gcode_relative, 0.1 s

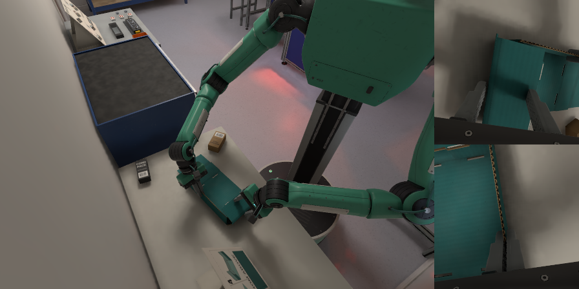R 541 -308 46, 11 44 -89, 97 -23 0, 2. L 509 -131 73, 8 -49 -87, -21 -86 46, 56. Camera 898 31 927, -53 -37 -76, -56 83 -1

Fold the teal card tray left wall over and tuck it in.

T1 G91 G1 X0.0 Y0.0 Z0.0 A0.0 B0.0 C0.0 S0.0
T2 G91 G1 X-0.3 Y-3.8 Z-1.3 A0.2 B0.7 C-0.4 S38.2
